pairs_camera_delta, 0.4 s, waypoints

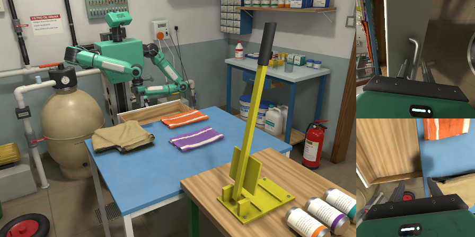R -239 -97 1791, 5 91 41, 49 33 -81, 62. L -235 -55 2250, 43 79 -44, -22 56 80, 34. Base. Camera 1586, -5 -91 -41

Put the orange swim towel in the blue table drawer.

R: position x=+0 y=+0 z=+0 rotation rx=+0.1 ry=-0.2 rz=+0.4 | L: position x=-2 y=-5 z=+2 rotation rx=+0.1 ry=-0.2 rz=+0.0 grip=+1 | base forward=+0 left=+0 turn_left=+0.0
